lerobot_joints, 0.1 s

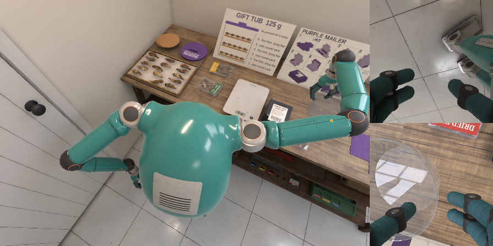R joints -51 107 85 83 -86 94 92, 430 -600 900, -1 -17 -99, 1 99 -17, 36, tips 0 -27 145, 12 26 147, -12 26 147. L joints -33 49 -32 117 -163 33 -2, -90 265 450, -12 -26 -96, 81 -59 6, 39, tips 0 29 146, 12 -28 146, -12 -28 146. Torso joints 325. Base. Camera -307 -80 1678, 49 14 -86, 22 -97 -3
{"right_j1.pos": -51.1, "right_j2.pos": 106.6, "right_j3.pos": 85.2, "right_j4.pos": 83.4, "right_j5.pos": -85.5, "right_j6.pos": 94.1, "right_j7.pos": 92.3, "right_grip.pos": 29, "right_thumb_x.pos": 0.0, "right_thumb_y.pos": -26.8, "right_thumb_z.pos": 145.4, "right_index_x.pos": 11.5, "right_index_y.pos": 26.3, "right_index_z.pos": 146.8, "right_middle_x.pos": -11.5, "right_middle_y.pos": 26.3, "right_middle_z.pos": 146.8, "left_j1.pos": -33.2, "left_j2.pos": 49.1, "left_j3.pos": -31.9, "left_j4.pos": 117.0, "left_j5.pos": -163.4, "left_j6.pos": 33.4, "left_j7.pos": -2.2, "left_grip.pos": 31, "left_thumb_x.pos": 0.0, "left_thumb_y.pos": 28.6, "left_thumb_z.pos": 145.8, "left_index_x.pos": 11.5, "left_index_y.pos": -27.8, "left_index_z.pos": 146.3, "left_middle_x.pos": -11.5, "left_middle_y.pos": -27.8, "left_middle_z.pos": 146.3, "t1.pos": 324.7, "forward.pos": 0.0, "left.pos": 0.0, "turn_left.pos": 0.0}

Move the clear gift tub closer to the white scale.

{"right_j1.pos": -52.5, "right_j2.pos": 106.7, "right_j3.pos": 82.2, "right_j4.pos": 84.6, "right_j5.pos": -85.0, "right_j6.pos": 89.6, "right_j7.pos": 93.1, "right_grip.pos": 28, "right_thumb_x.pos": 0.0, "right_thumb_y.pos": -26.8, "right_thumb_z.pos": 145.1, "right_index_x.pos": 11.5, "right_index_y.pos": 26.2, "right_index_z.pos": 146.1, "right_middle_x.pos": -11.5, "right_middle_y.pos": 26.2, "right_middle_z.pos": 146.1, "left_j1.pos": -33.2, "left_j2.pos": 49.1, "left_j3.pos": -31.9, "left_j4.pos": 117.0, "left_j5.pos": -163.4, "left_j6.pos": 33.4, "left_j7.pos": -2.2, "left_grip.pos": 32, "left_thumb_x.pos": 0.0, "left_thumb_y.pos": 28.4, "left_thumb_z.pos": 145.4, "left_index_x.pos": 11.5, "left_index_y.pos": -28.1, "left_index_z.pos": 146.4, "left_middle_x.pos": -11.5, "left_middle_y.pos": -28.1, "left_middle_z.pos": 146.4, "t1.pos": 324.7, "forward.pos": 0.0, "left.pos": 0.0, "turn_left.pos": 0.0}
